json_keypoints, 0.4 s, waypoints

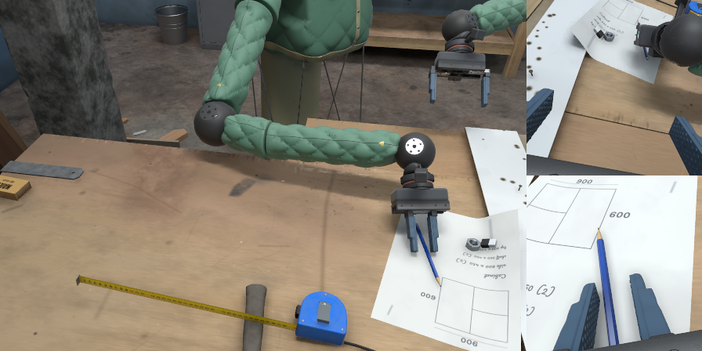R 934 -450 16, 67 -45 -59, -56 -83 1, 30. L 735 -143 176, 60 -58 -56, -70 -72 0, 110. Camera 1306 -1093 732, -66 43 -62, 56 83 -1
{"right": {"points": [853.8, -396.1, 86.9, 948.2, -429.6, 16.2, 920.4, -471.2, 16.5]}, "left": {"points": [663.9, -73.5, 242.9, 690.1, -189.5, 176.3, 780.5, -96.6, 176.2]}}

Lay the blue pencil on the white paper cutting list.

{"right": {"points": [830.3, -380.7, 145.1, 935.6, -397.4, 74.0, 885.5, -472.3, 74.6]}, "left": {"points": [663.7, -73.3, 243.2, 689.8, -189.5, 176.6, 780.4, -96.4, 176.5]}}
